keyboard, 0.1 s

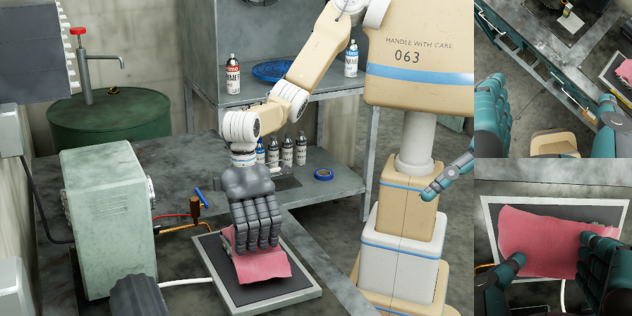R 11 734 1102, 4 99 -11, 36 -12 -93, 92, tips 0 -62 180, 43 56 184, 14 56 184, -14 56 184, -43 56 184. L 481 589 949, -41 82 -40, -87 -21 45, 156, tips 0 97 180, 43 -93 183, 14 -93 183, -14 -93 183, -43 -93 183. Camera 837, -1 44 90, 100 2 0

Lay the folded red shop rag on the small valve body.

R> a3 s1 x1
